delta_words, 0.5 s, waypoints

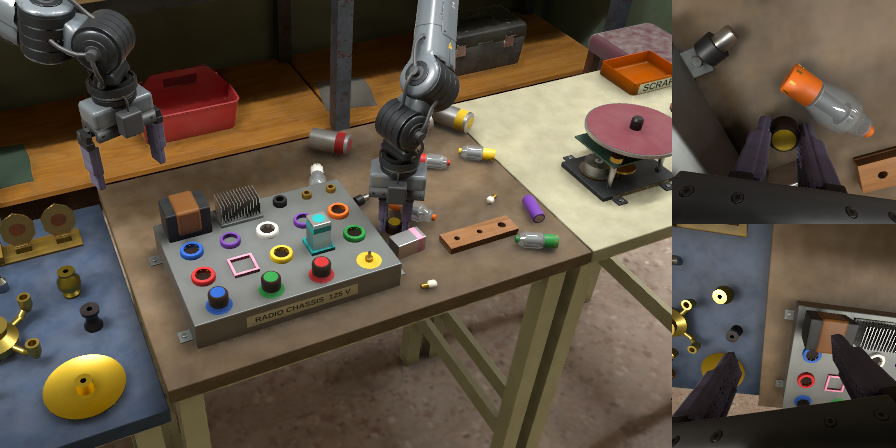R -309 682 952, 0 100 0, 74 0 67, 94. L 119 865 1042, 0 100 0, 99 0 -10, 29. Base. Camera 880, 1 64 77, 100 -2 0

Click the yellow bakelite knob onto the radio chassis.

R right 0 L left 16 up 58 near 42 close 29 B500500500
